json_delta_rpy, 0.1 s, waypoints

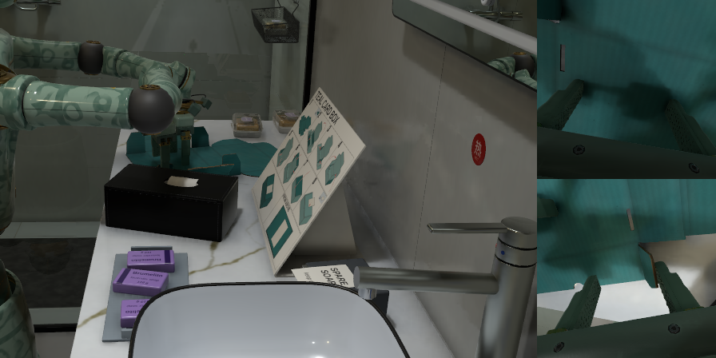R 492 -112 63, 7 16 -98, -4 -99 -16, 63. L 591 30 15, 1 0 -100, -3 -100 0, 95. Base. Camera -17 -1657 658, 43 82 -37, 89 -45 5

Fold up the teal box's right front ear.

{"right": {"position": {"x": 2.8, "y": 19.9, "z": -7.9}, "rotation": {"roll": 5.7, "pitch": 3.2, "yaw": 1.3}, "grip": 0.35}, "left": {"position": {"x": -0.5, "y": 1.1, "z": -12.4}, "rotation": {"roll": 0.3, "pitch": 0.2, "yaw": 0.8}, "grip": 0.87}, "base": {"forward": 0.0, "left": -0.2, "turn_left": -0.1}}
